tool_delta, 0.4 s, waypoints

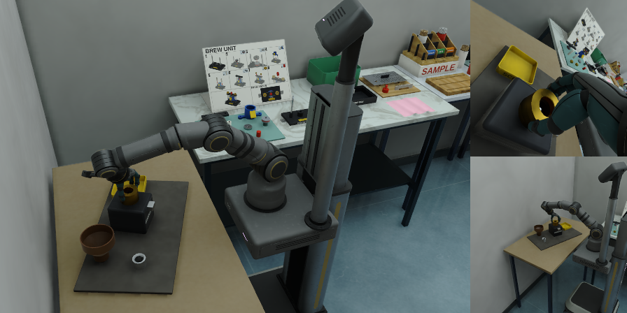R -308 918 1060, 1 100 0, 32 0 95, 51, tips 14 8 105, 21 72 105, 5 72 105. Base. Camera 1063, 2 59 81, 100 -3 0

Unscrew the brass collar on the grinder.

R501501501500501433485t501528495i499486499m501486497 B500500500
